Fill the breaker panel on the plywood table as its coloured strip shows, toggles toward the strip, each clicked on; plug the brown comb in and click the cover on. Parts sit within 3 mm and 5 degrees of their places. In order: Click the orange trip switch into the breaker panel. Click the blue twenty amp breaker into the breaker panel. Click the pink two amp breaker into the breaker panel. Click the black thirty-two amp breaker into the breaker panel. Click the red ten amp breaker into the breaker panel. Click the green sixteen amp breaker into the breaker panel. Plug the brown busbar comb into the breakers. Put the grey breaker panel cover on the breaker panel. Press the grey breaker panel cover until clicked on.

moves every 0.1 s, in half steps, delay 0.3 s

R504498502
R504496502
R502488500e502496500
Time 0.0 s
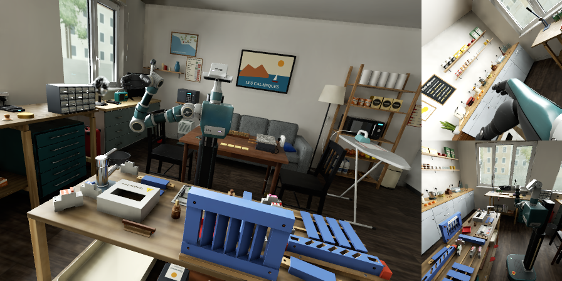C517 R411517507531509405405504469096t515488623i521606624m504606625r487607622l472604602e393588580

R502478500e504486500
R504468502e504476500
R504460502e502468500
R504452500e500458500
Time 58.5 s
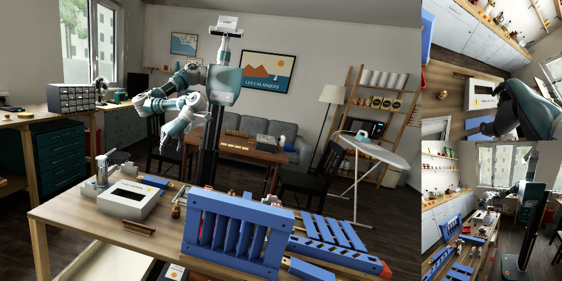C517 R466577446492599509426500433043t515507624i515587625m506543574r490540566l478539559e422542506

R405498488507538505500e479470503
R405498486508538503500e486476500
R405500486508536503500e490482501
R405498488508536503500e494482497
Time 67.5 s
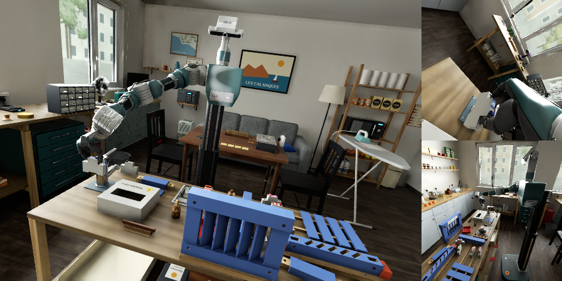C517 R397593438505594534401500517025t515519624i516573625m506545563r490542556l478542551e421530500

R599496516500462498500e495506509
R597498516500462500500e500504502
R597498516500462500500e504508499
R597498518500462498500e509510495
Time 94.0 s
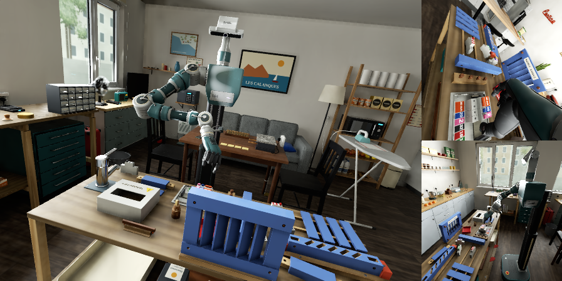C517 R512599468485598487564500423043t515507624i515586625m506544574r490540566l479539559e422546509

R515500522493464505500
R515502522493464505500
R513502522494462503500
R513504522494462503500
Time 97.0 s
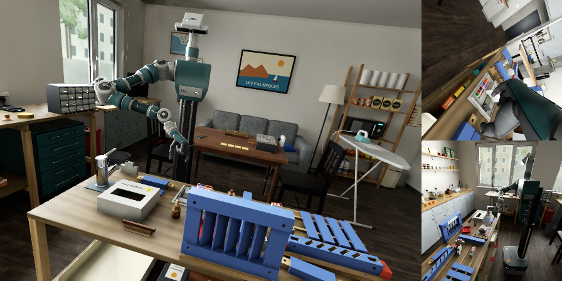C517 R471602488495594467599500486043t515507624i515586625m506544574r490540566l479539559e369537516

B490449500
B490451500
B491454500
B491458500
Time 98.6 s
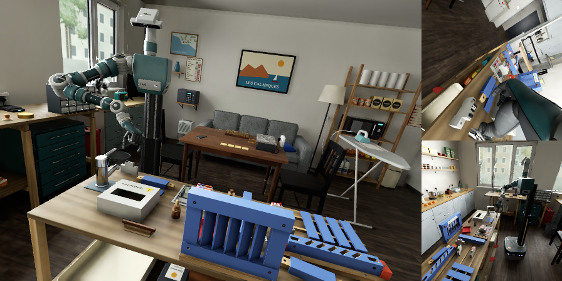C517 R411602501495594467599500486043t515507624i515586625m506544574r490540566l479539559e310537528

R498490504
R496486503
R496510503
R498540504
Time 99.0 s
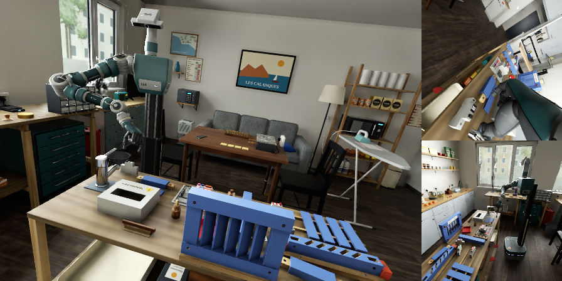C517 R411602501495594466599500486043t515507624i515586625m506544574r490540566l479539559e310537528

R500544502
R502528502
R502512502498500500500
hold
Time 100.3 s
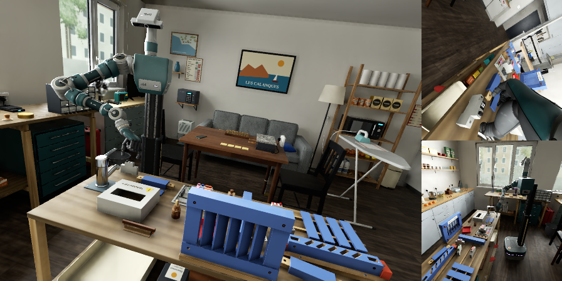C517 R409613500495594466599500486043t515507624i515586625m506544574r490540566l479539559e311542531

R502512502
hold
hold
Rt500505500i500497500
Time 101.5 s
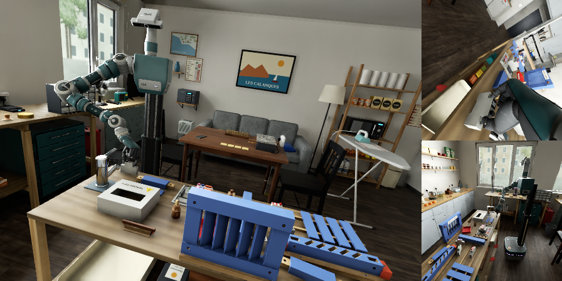C517 R409622500495594467599501486026t515519625i515575626m506544574r490540566l479539559e312545532

Rt502518497i502483497m500500497r500500497
Rt501518497m500500497r500500497l501501497
Rm500500497r500500497
Rm500500497r500500497l500500498
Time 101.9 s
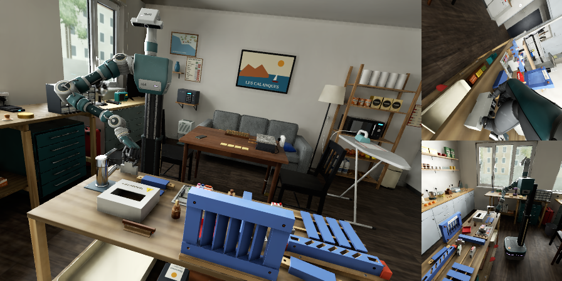C517 R409622500495594467599501486025t515519624i515574625m506544571r490540563l479539557e312545532

Rm500500497r500501497l500500498
hold
Rm500500497l500501498
R504500500r499501499
hold
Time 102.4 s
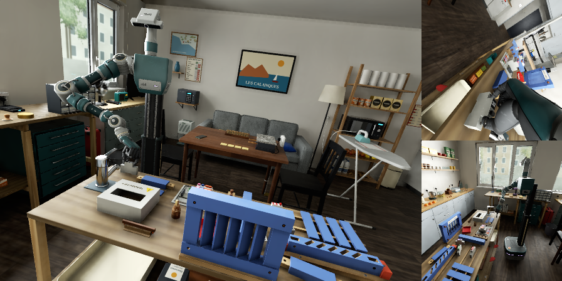C517 R409622500495594467599501486024t515519624i515574625m506544566r491541558l479540553e312545532

Rm500501499r499501499l500501499
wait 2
R502464502r500502499
R502426502e482458484
R502408502
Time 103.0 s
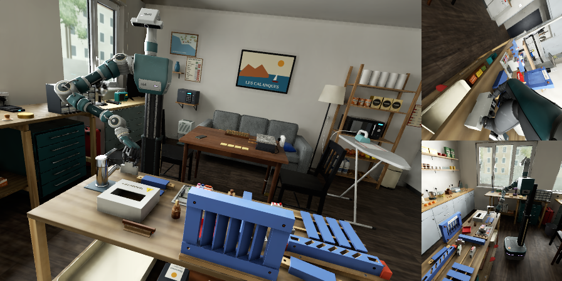C517 R409622500495594467599501486025t515519624i515574625m506545563r490542556l478541551e313546532

R501408504
R504408502
R504416502
R504448502
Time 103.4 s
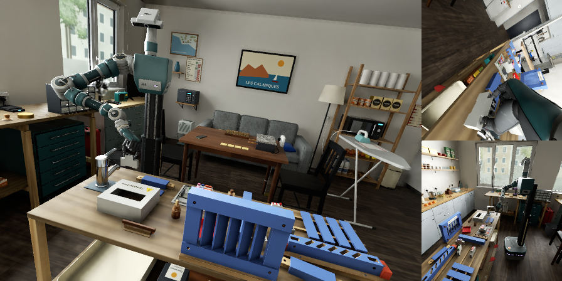C517 R409609500495594466599501486025t515519624i515574626m506545563r490543556l478541551e310539530

R502480502
hold
hold
B500501500
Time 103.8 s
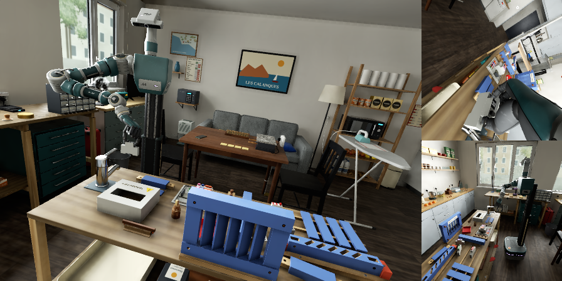C517 R409593500495594467599501486025t515519624i515574626m506545563r490543556l478541551e308532527

R504500502 B501504500
B502511500
B504519500
B506527500
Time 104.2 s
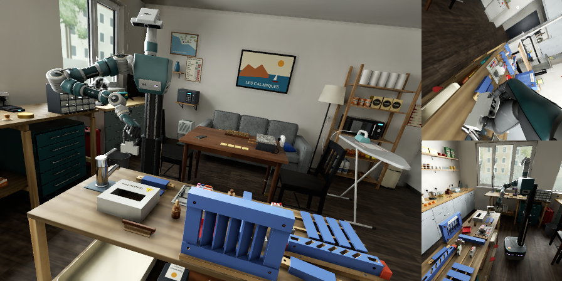C517 R409593500495594467599501486025t515519624i515574626m506545563r490543556l478541551e308531527

B508535500
B509542500
B510548499
B511552499
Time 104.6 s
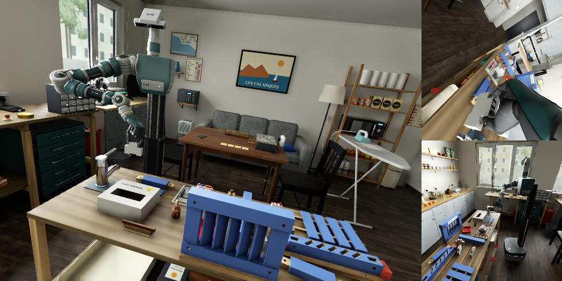C517 R416593498495594467599501486025t515519624i515574626m506545563r490543556l478541551e315532525

B512557499
B513562500
B514566500
B515568499
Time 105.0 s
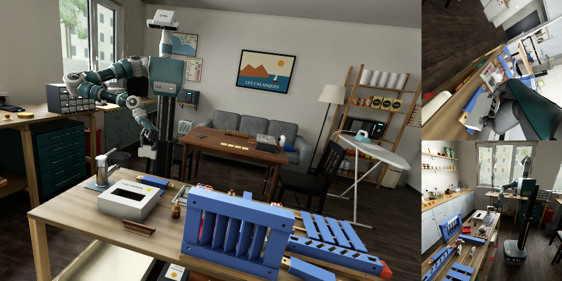C517 R436593494494594467599501486025t515519624i515574626m506545563r490543556l478541551e335532521

B515570499
B515571499
B515571500
B515569499
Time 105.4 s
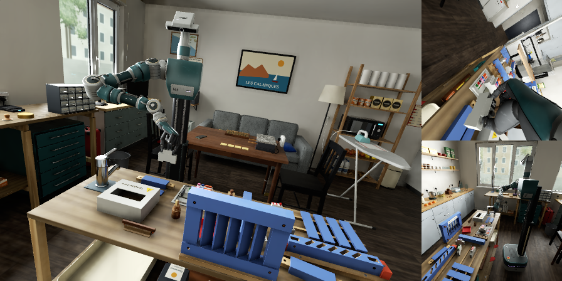C517 R463593488494594467599501486025t515519624i515574626m506545563r490543556l478541551e362532515

B514567499
B514565499
B513562500
B512557500
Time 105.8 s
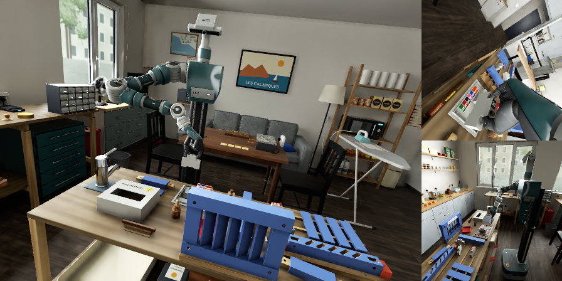C517 R493593481494594467599501486025t515519624i515574626m506545563r490543556l478541551e392532509

B511552499
B510546499
B509540499
B507533500
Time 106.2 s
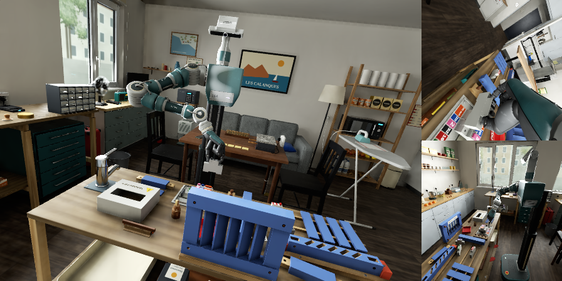C517 R520593475494594467599501485025t515519624i515574626m506545563r490543556l478541551e418532503

B505526500
B504518500
B502511500
Rt502517496
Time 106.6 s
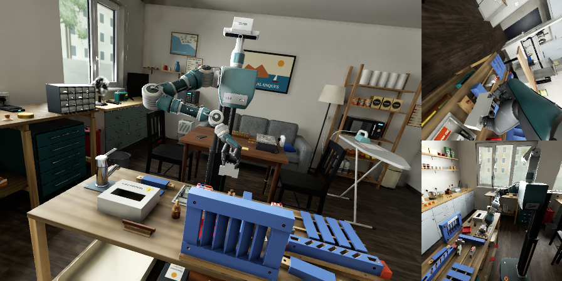C517 R537593471494594467599501485025t515519624i515574626m506545563r490543556l478541551e435531499

hold
hold
hold
hold
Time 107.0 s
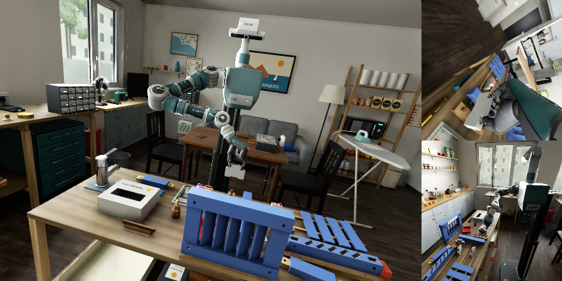C517 R543593470494594467599501485025t515519624i515574626m506545563r490543556l478541551e441531498

R498484500500508500500
R486468498500516500500
R474468497500526500500
R468478494500534500500
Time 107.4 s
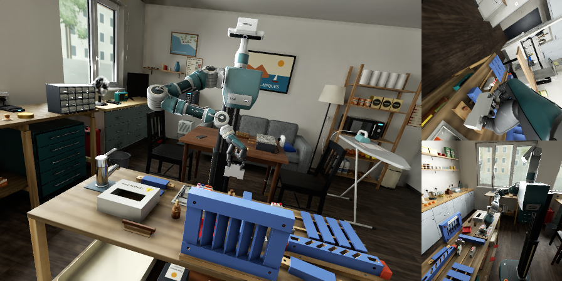C517 R542593470494594467599501485025t515519624i515574626m506545563r490543556l478541551e441532498

R468486494500538500500
R468490494500538502500
R468494494500536502500
R469496492498536500500
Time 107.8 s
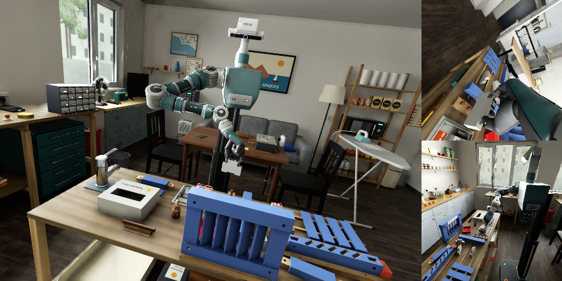C517 R537588468489594469595500468025t515519624i515574626m506545563r490543556l478541551e438531501

R467500494498536500500
R467500494500536500500
R467500494500536502500e497504506
R469498492500538502500e500502502
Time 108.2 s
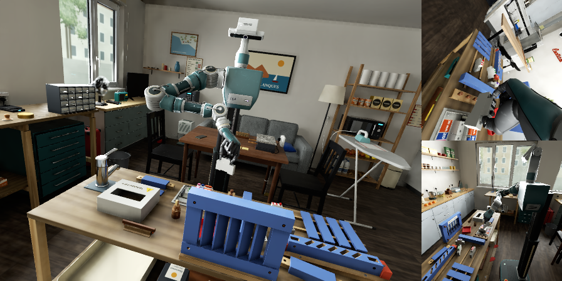C517 R529586467481594473582501443025t515520624i515574626m506545563r490543556l478541551e437534505

R469498492500538500500
R469498492500536500500
R467500492500536502500
R467498492500536502500
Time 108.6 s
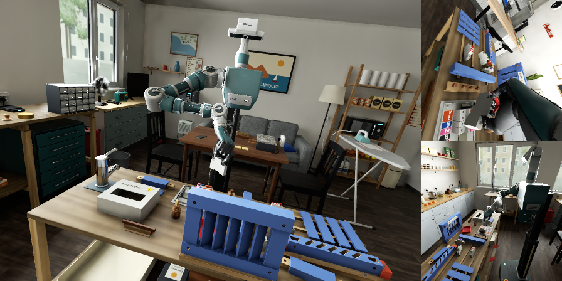C517 R521586465474594479564501423025t515520624i515574626m506545563r490543556l478541551e436535506

R467498492500538502500
R467498492498538500500
R467502492498536500500
R467506494500536500500
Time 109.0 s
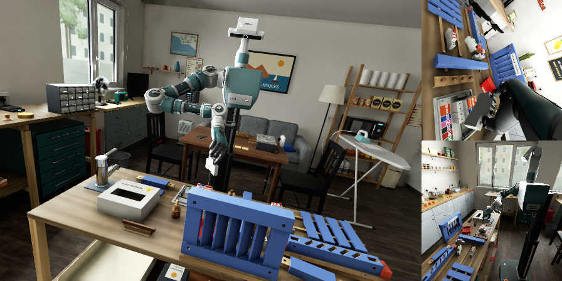C517 R514586463469594487541501409025t515520624i515574626m506545563r490543556l478541551e437537507

R467512492500536502500e502504498
R467520492500536502500
R467538492500536500500
R467558492500536500500
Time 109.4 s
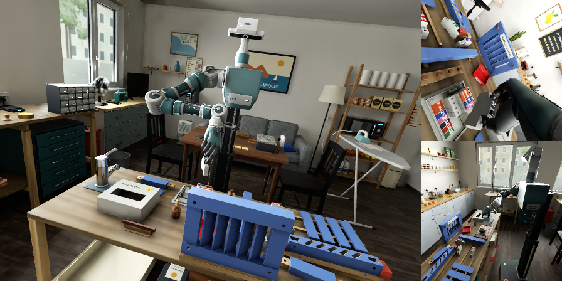C517 R506587461467594495515500401025t515520624i515574626m506545563r490543556l478541551e437539508

R472580495500528502500
R482590496500520500500
R492574499500510500500e511522509
R498546502e506510503
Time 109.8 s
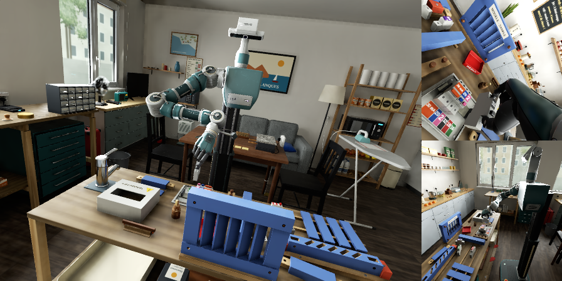C517 R498595459467594505488501401025t515520624i515574626m506545563r490543556l478541551e439542509

R502520502
R504504502
hold
hold
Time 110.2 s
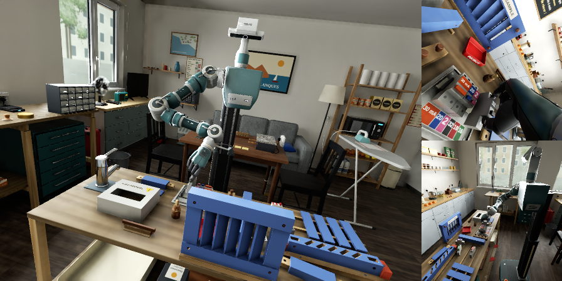C517 R495611459467594508479501402025t516520624i515574626m506545563r490543556l478541551e441548511

hold
hold
Rt500517497
R500498502
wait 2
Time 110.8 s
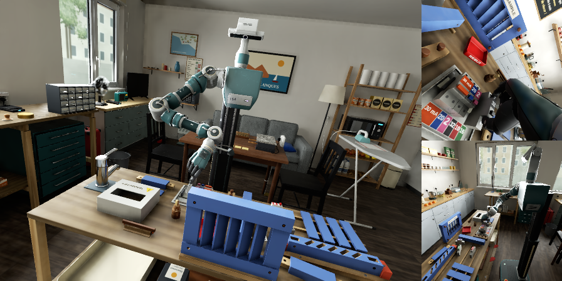C517 R496611459467594508479501402025t516520624i515574626m506545563r490543556l478541551e441548511

hold
R511516491500502502500
R518532484500502504500
R520534486
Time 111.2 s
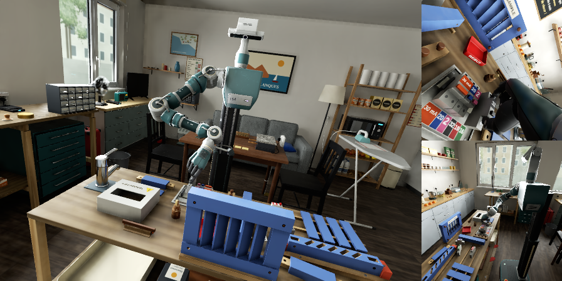C517 R495611459467594508479501402025t515519624i515574626m506545563r490543556l478541551e441548511

R513524496
R506518501
R502514502
R502508502
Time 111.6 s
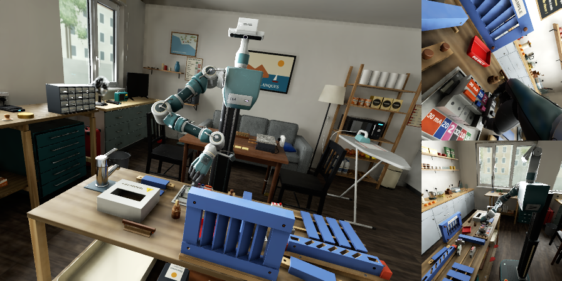C517 R498617456465593508478500402025t515519624i515574626m506545563r490543556l478541551e446551510

hold
R502500502499500496500
R500500502497500490500
R498500504496500483500
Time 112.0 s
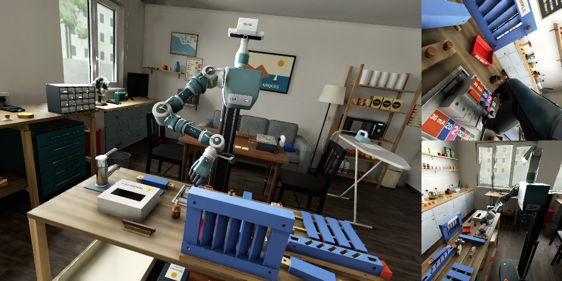C517 R498620456465593508478500402025t514519624i515574626m506545563r490543556l478541551e447552510

R498498504495500475500
R496498503494500471500
R496498503494500471500e462476528
R496500503493500473500t503517496
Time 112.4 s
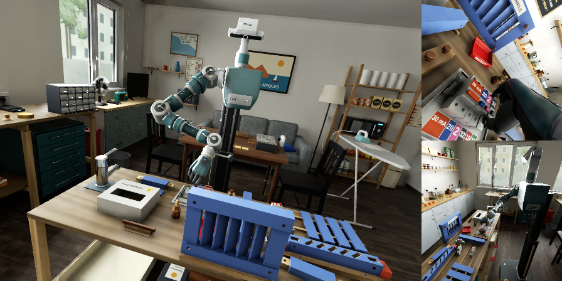C517 R498620456474596506478500402025t514520624i515574626m506545563r490543556l478541551e444551512

R498500502493500473500
R500500502496500483500
hold
hold
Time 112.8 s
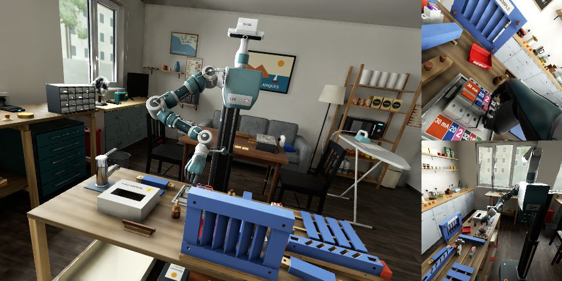C517 R498620456495600502478500402025t514520624i515574626m506545563r490543556l478541551e437547518

hold
hold
hold
R504500502500500504500
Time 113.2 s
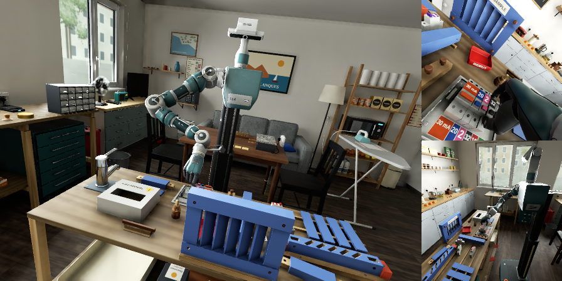C517 R498620456499600501478501402025t515520624i515574626m506545563r490543556l478541551e435546520

R508502501501500508500
R508512501
R504520500
R502530502
R501538504
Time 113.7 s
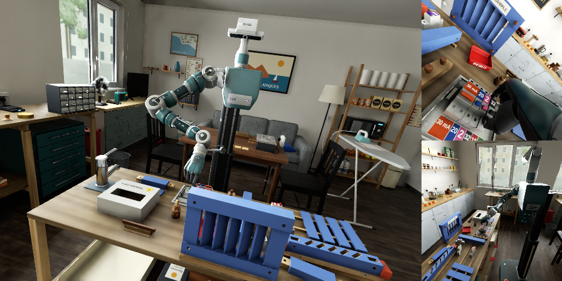C517 R498620456497600501478500402025t515520624i515574626m506545563r490543556l478541551e436547519

R501538504502500502500
R500534504t503517498
R500518504
R500502504
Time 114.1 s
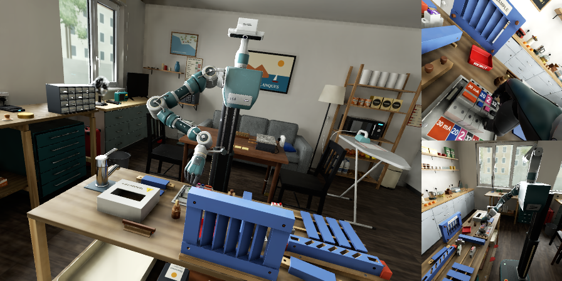C517 R499621456496600500478499403025t513518623i514573625m506545563r490543556l478541551e437548519

R501498504
R501496504
hold
Rt501513498i501487497
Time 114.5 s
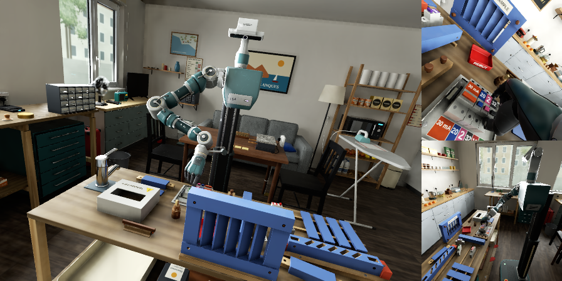C517 R498621456495600501478500403025t514519624i515573625m506545563r490543556l478541551e437548519

Rt500504499i500495499
Rt500499500i500500499
Rt500498500i500501500
Rt500498500i500501500
Rt500497500i500501500
Rt500496500i500504500m500500502r500499501l500499501
Ri501505500m500499505r500499502l501497503
